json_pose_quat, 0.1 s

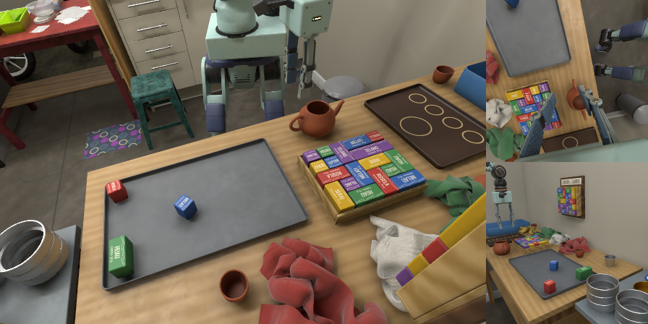R 441 155 1002, 1 -1 -100, -94 -33 0, 55. Camera 982 67 1352, -65 -7 -75, -2 100 -8
{"arm": {"position": [0.441, 0.155, 1.002], "rotation": [0.002, 0.816, -0.578, 0.005], "gripper": 0.055}}

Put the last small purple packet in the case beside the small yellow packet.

{"arm": {"position": [0.440, 0.154, 1.002], "rotation": [0.004, 0.816, -0.577, 0.003]}}
